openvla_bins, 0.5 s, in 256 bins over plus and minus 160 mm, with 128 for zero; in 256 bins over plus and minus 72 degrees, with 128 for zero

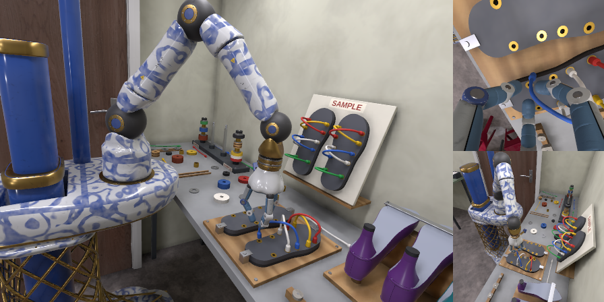R 89 183 672, -11 95 28, 94 20 -29, 21, tips 0 -18 146, 16 9 146, -16 9 146. Base. Camera 451, 9 -95 -29

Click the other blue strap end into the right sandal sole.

129 149 136 128 127 127 37 128 128 128 128 128 128 128 128 128 128 128 128
